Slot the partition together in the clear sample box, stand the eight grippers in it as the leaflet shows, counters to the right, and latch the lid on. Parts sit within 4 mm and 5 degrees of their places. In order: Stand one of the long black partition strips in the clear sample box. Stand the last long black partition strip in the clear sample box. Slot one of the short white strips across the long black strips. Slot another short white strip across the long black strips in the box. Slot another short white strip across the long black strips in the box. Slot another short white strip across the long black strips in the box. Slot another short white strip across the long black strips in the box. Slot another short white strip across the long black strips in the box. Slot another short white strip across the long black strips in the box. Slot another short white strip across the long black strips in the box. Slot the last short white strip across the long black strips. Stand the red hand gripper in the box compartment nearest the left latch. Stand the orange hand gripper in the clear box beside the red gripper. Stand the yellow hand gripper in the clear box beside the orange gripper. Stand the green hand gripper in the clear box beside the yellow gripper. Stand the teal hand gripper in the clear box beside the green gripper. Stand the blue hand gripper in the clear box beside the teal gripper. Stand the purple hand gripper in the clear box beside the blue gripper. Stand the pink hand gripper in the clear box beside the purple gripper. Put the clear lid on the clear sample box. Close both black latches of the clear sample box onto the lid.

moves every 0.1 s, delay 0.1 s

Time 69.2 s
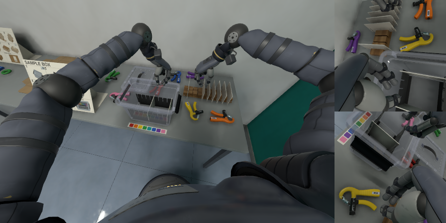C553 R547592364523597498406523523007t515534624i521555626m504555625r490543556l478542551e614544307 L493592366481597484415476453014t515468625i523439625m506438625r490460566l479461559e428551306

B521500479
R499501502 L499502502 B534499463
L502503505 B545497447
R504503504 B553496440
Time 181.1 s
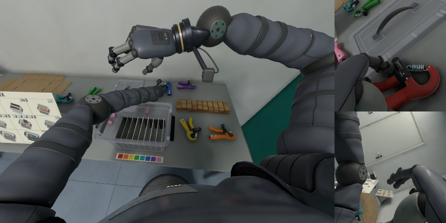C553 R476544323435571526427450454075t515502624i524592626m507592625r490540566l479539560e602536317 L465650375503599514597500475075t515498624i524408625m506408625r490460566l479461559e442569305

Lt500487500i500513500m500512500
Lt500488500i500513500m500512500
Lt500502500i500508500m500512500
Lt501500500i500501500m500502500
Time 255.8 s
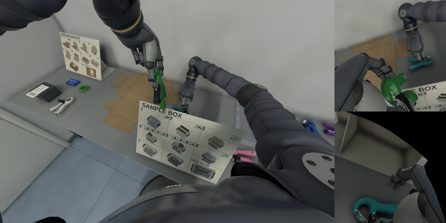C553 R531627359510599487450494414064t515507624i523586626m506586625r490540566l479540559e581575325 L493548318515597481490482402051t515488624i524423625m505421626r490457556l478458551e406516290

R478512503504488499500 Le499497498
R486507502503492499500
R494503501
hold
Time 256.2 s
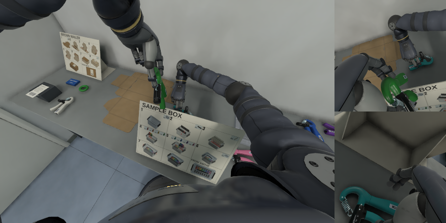C553 R523632361513599494464500407064t515507624i523586626m506586625r490540566l479540559e570575328 L493548318515597481490482402051t515488624i524423625m505421626r490457556l478458551e406515289

hold
hold
R500509499500499501500t500496500i500505500m500505500
R500518498t500495500i500506500
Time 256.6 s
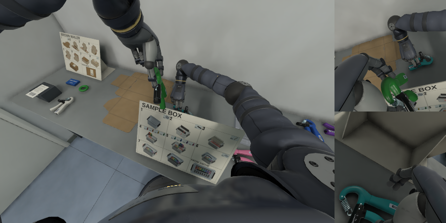C553 R522632361513599495464500407064t515507624i523586626m506586625r490540566l479540559e569575328 L493548318515597481490482402051t515488624i524423625m505421626r490457556l478458551e406515289

R500524497500499500500m500505500
R500526498500498500500
R499525498
R499520499
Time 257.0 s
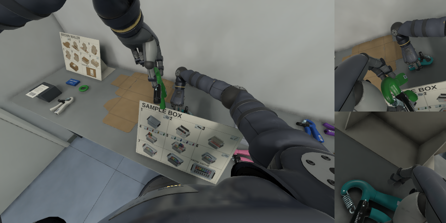C553 R522643360513599495467499406075t515502624i523592626m506592625r490540566l479540559e567579327 L493548318515597481490482402051t515488624i524423625m505421626r490457556l478458551e406515289

R500515500
R500512500
R500506499
hold
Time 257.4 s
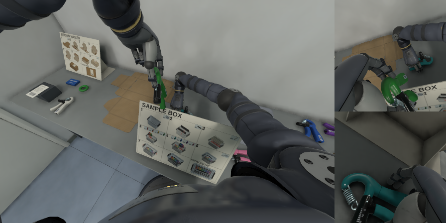C553 R522650360513599495467499406075t515502624i523592626m506592625r490540566l479540559e564582326 L493548318515597481490482402051t515488624i524423625m505421626r490457556l478458551e406515289

hold
R500500500
Rt500504500i500498500m500496500 Lt503471495i497513498m502517496
Rt500512500i500490500m500488500 Lt502474496i497512498m502516496
Lt502476496i497511498m502515496
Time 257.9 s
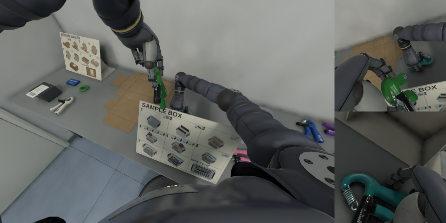C553 R522650360513599495467499406074t515502624i523591626m506592625r490540566l479540559e564582326 L493548318515597481490482402051t515488624i524423625m505421626r490457556l478458551e406515289

Rt500511500i500490500m500488500 Lt502477496i498511498m501514496
Rt500497500i500489500m500488500 Li498510498m501513496
Ri500489500m500500499 Lt502478497
Rt500503499i500500499m500499499
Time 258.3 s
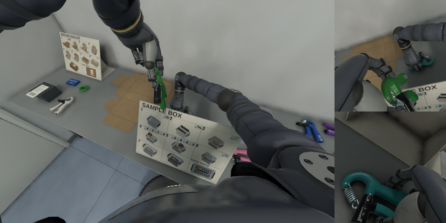C553 R522649360513599495467499406054t515509625i523577626m507579626r490540566l479540559e564582326 L493548318515597481490482402051t515488624i524423625m506421626r490457556l478458551e406515290

Rt501515499i500502499m500499499r500500498l500500498 Lt501479497m501513497
Rt501524497i500500499m499493499r500500497 Li498509499m501512497
Ri500495499m499492498l501500497
R500498500t500520497i499490499m499488498r500500497 L500499499
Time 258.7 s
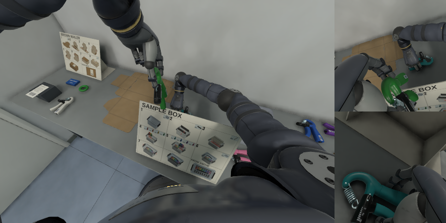C553 R522650360513599495467499406051t516514624i524579625m506580625r490540564l479540558e564582326 L493548318515597481490482402052t515489624i524423625m506421626r490457556l478458551e406515289

R500491500r500500497l501501498 L502497498499501500500
R500482500500501500500l500500498 L503495498
R500474501499504500500r500500497l500500498 L502496498499501501500
R500468501497507500500 L501498499
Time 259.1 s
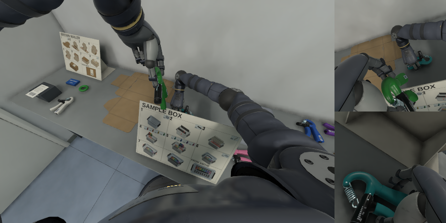C553 R522646360513599495466499406051t515514624i523578625m506580625r490540561l479540555e565581326 L494547317515597480489481402052t515489624i524423626m506421626r490457556l478458551e406515289

R499464502495511501500m500489497r500501497l500500498e509486504
R499461504493515501500
R499461505492516501500l500501498
R499463504492516502500r499501498l500501498
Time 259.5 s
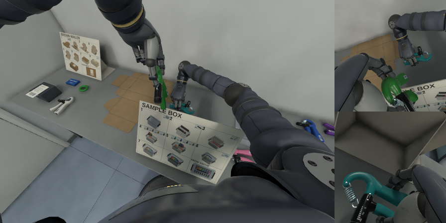C553 R522631361510599486452493413050t515513624i523578625m506579625r490541558l479540553e569576328 L494546317514597479489480403052t515489624i524423626m506421626r490457556l478458551e407515290

R499465503492516502500
R500466504492516502500
R500467504491516502500r500502499l500501499
R499469504491516502500
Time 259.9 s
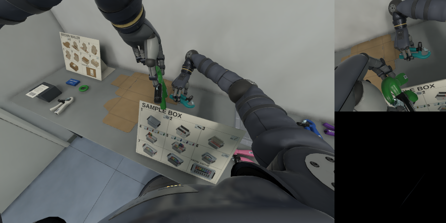C553 R521615362502596473433481429050t515513624i523578625m506579625r490541556l478541551e572572328 L494546317514597479489480403052t515489624i524423626m506421626r490457556l478458551e407515290

R499470503491516502500e512492499
R499469503491516503500
R498469503491516503500
R497469503491515503500
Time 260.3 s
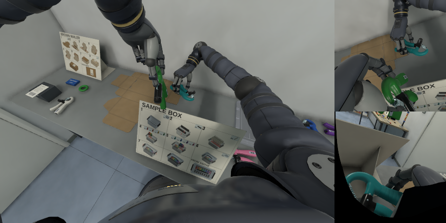C553 R520599363489591459417469453050t515513624i523578625m506579625r490543556l478542551e578569327 L494546317514597479489480403052t515489624i524423626m506421626r490457556l478458551e407514290

R497469503491515503500
R496468504490515503500
R494466504490515503500
R493465503490515503500e511494498 Lt502480497
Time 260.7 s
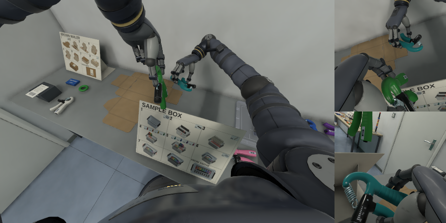C553 R518587364477584452411461475050t515513624i523578625m506579625r490543556l478542551e582568327 L494546317514597479489480403052t515489624i524423626m506421626r490457556l478458551e407515290

R492465503490514503500e511492497
R493466503491512503500
R494474502493509502500
R496483501495506501500
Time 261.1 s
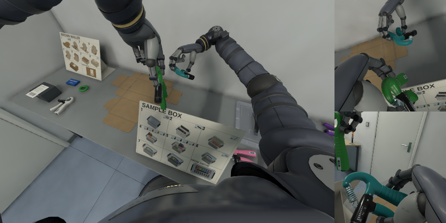C553 R515572366463576446410455500050t515513624i523578625m506579625r490543556l478542551e586565326 L494546317514597479489480403052t516489624i524423626m506421626r490457556l478458551e407515290

R498492501
R500497500
hold
hold
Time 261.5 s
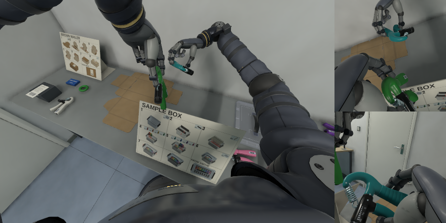C553 R514567366459573445411455506050t515513624i523578625m506579625r490543556l478542551e586564325 L494546317514597479489480403052t516489624i524423626m506421626r490457556l478458551e407515290

R500500500
hold
Rt499519497i500492499m501489497 B498500503
B495500509
B490500518
B484500527
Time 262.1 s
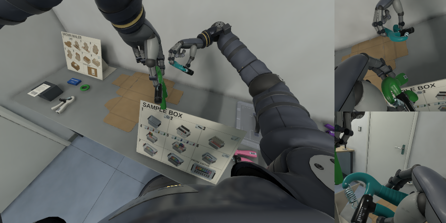C553 R514568366459573445411455506050t514513624i524578625m507579625r490543556l478542551e586564325 L494546317514597479489480403052t516489624i524423626m506421626r490457556l478458551e407515289

R498498497 B479500534
R498498497t502520497 B475499540
L500499498 B471499548
B467499554
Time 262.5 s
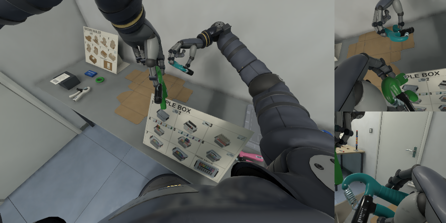C553 R513568366459573445411455506050t514513624i524578625m507580625r490543556l478542551e584564325 L494546317514597479489480403052t516489624i524423626m506421626r490457556l478458551e406515286

R500499499 L499499498 B464499560
B462499567
B460498572
R499499499t503520497i499492499m499488497 B459498576
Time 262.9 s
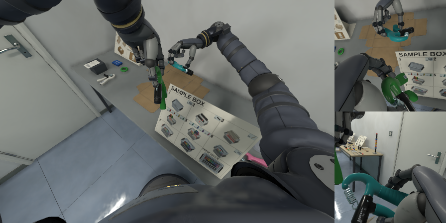C553 R513568366459573445411455506050t514513624i524578625m507580625r490543556l478542551e586565325 L494546317514597479489480403052t516489624i524423626m506421626r490457556l478458551e407515289

B459498577
B459498576
Lt500480497 B460498575
B461498573
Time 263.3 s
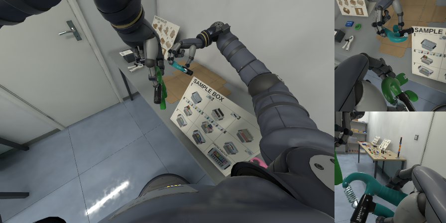C553 R513568366459573445411455506050t516513624i524578625m507579625r490543556l478542551e586565326 L494546317514597479489480403052t516489624i524423626m506421626r490457556l478458551e407515290

B464498570
B467498564
B470499557
R502500501 B474499549
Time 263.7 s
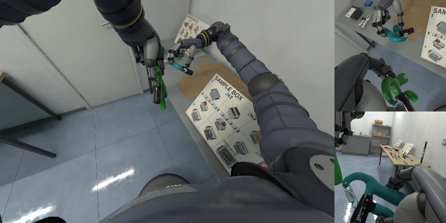C553 R513567366459573445411455506050t516513624i524578625m507579625r490543556l478542551e585565326 L494546317514597479489480403052t515489624i524423626m506421626r490457556l478458551e406515287

B479499542
B483500533
B488500522
R501500501 L501500501 B494500514
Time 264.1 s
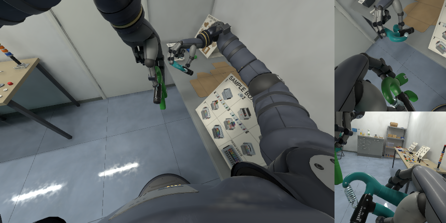C553 R513567366459573445411455506050t516513624i524578625m507579625r490543556l478542551e586565326 L494546317514597479489481403052t515489624i524423626m506421626r490457556l478458551e407515289

R503500501 L502500502 B497500507
B494500503
B486500502
B476500501
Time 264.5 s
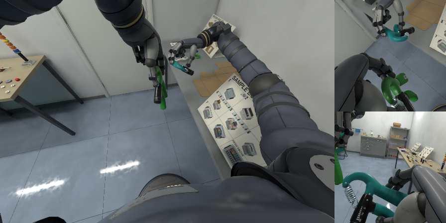C553 R514568366459573445411455506050t516513624i523578625m507579625r490543556l478542551e586564325 L494546317514597479489480403052t515489624i524423626m506421626r490457556l478458551e407515289

B468500499
Lt502479497 B461500497
B454500497
B448500497
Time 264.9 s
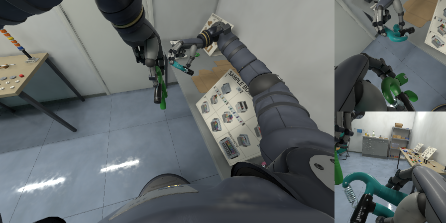C553 R514567366459573445411455506050t516513624i523578625m507579625r490543556l478542551e587564326 L494546318514597479489480403052t515489624i524423626m506421626r490457556l478458551e407515290

B442500498
B438500498
B434500499
B432500499
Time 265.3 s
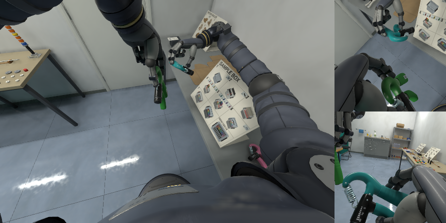C553 R514568366459573445411455506050t516513624i523578625m507579625r490543556l478542551e586564325 L494546317514597479489480403052t515489624i524423626m506421626r490457556l478458551e407515289

B430500499
B430501499
L500499499 B430501499
B432500500
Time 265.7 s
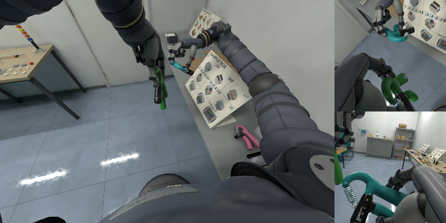C553 R514568366459573445411455506050t516513624i523578625m507579625r490543556l478542551e586564325 L494546317514597479489480403052t515489624i524423626m506421626r490457556l478458551e407515290

B434500501
B438500500
Rt500520497 B442500499
B448500500
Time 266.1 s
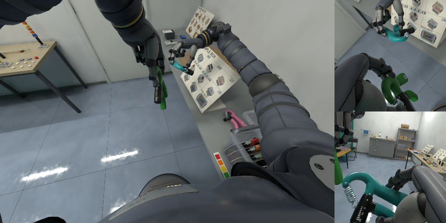C553 R514567366459573445411455506050t516513624i523578625m507579625r490543556l478542551e586565326 L494546317514597479489480403052t515489624i524423626m506421626r490457556l478458551e407515290

B454500500
B461500500
B468500499
B475500500
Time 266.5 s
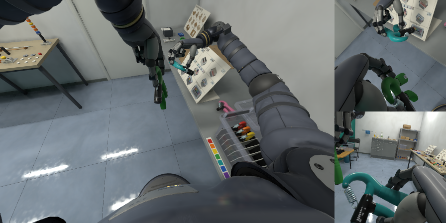C553 R514567366459573445411455506050t515513624i523578625m507579625r490543556l478542551e587565325 L494546317514597479489481403052t515489624i524423626m506421626r490457556l478458551e407515289

B484500500
B492500500
R499501502 B499500498
B503500492
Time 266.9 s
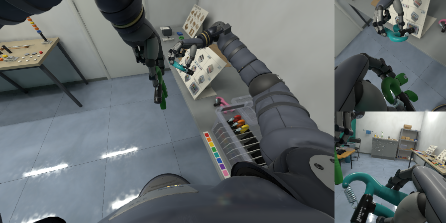C553 R514567366459573445411455506050t515513624i523578625m507579625r490543556l478542551e586565326 L494546317514597479489481403052t515489624i524423626m506421626r490457556l478458551e407515291

B506500482
B507500472
R503499499 B509500464
R503499499500501500500 B512500456
